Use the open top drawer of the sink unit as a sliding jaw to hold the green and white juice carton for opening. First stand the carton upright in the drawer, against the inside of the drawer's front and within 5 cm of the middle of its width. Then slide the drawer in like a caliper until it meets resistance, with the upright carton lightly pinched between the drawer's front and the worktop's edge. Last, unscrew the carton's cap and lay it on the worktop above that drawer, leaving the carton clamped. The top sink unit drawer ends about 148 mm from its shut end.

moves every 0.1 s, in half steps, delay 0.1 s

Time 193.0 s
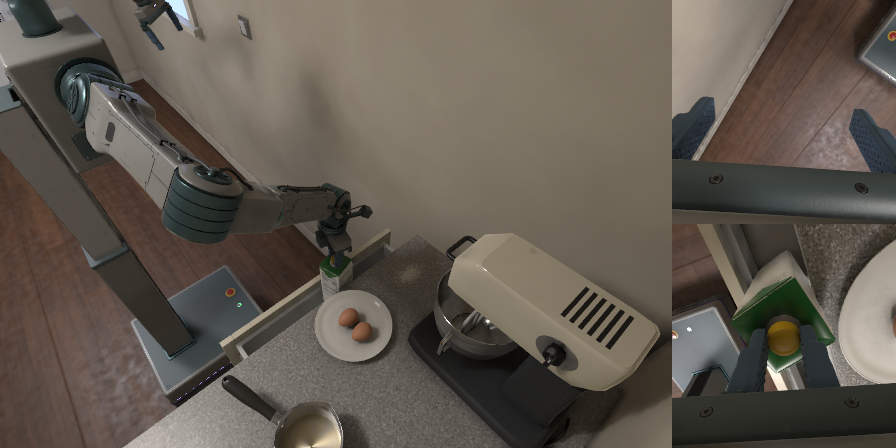C547 R487707406499600499542499409025e442597350 L343632604526596510463519409110e240562597

Re502498503
Re501500502
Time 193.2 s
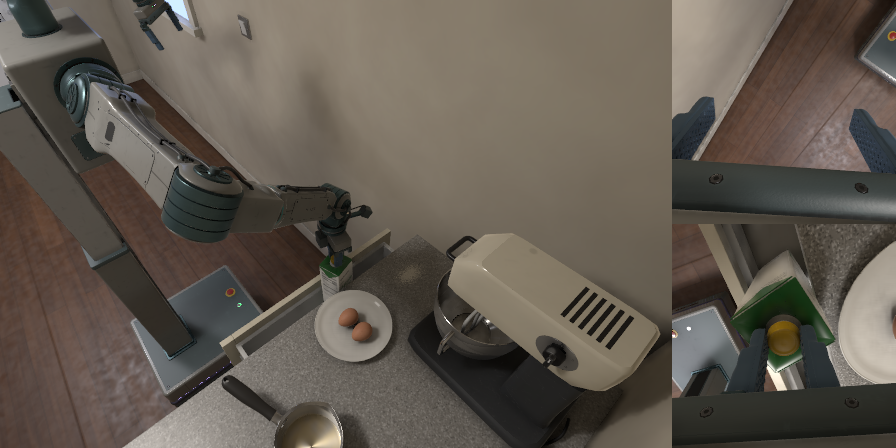C547 R486707406499600499542499409025e442597350 L343632604526596510463519409110e240562597

Re501500502
R500492496498500501504e489518490
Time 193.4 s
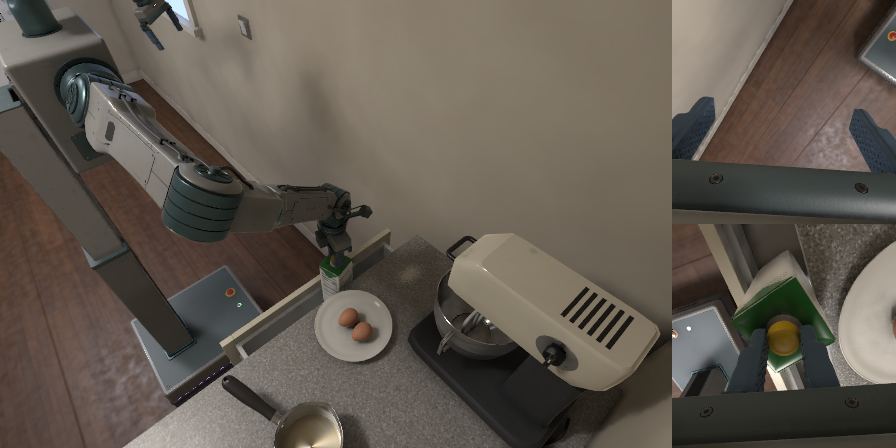C547 R487707406499600499542499409025e442597350 L343633604526596510463519409110e240562597

R501480494495502503500e464568473
R516474495493506504500
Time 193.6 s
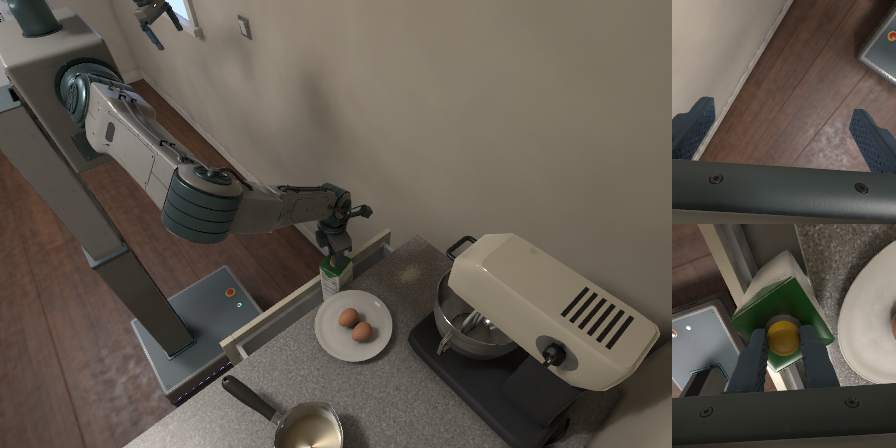C547 R487706405498600498542499409025e440600349 L343633604526596510463519409110e240562597

R543478494497514502500
R576490490499524498500
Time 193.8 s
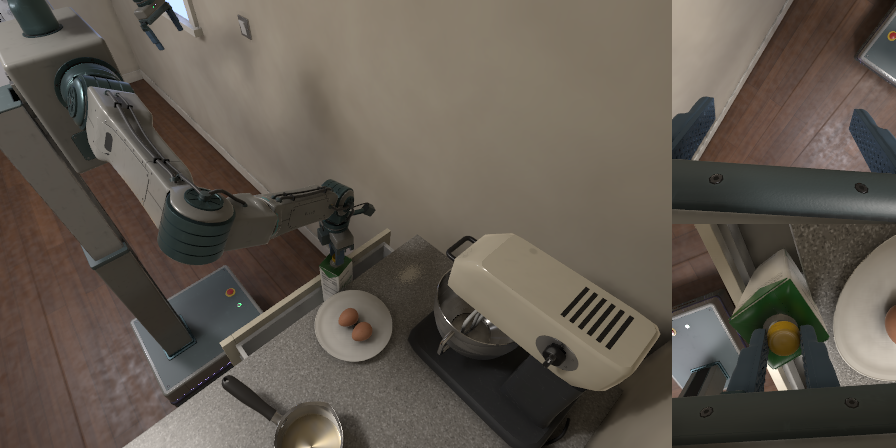C547 R489704405497600496539498408026e435612346 L343633604526596510462519409110e240562597

R607500487502532496500
R622518487504540495500
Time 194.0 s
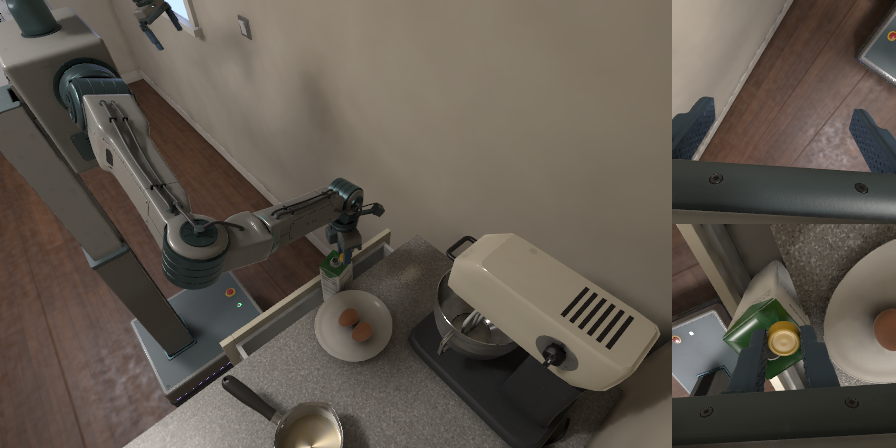C547 R497703403497600497532498405026e432627348 L343632603526596510463520409110e240562597

R616550489504542495500
R596578492504542495500
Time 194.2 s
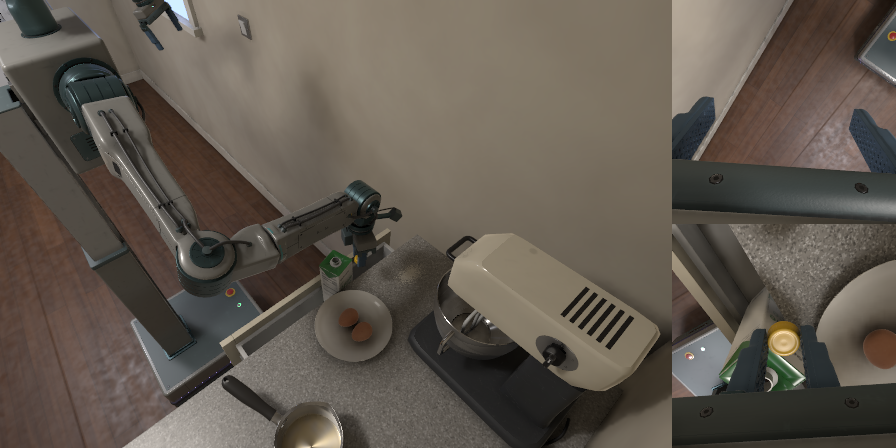C547 R505705403498600499523499403026e432634351 L343632603526596510463519409110e240562597

R568592492501538494500
R546586495500530496500
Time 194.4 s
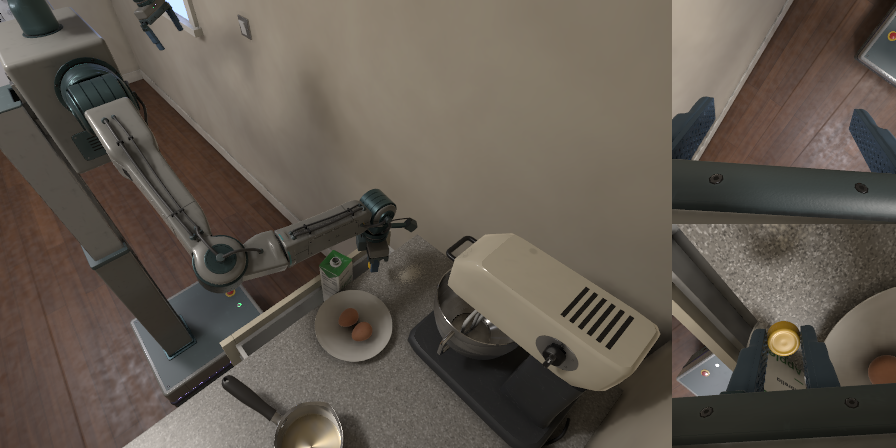C547 R515714402499600500509500400026e433650363 L344633604526596510463519409110e240562597

R526570496500520496500
R514554496
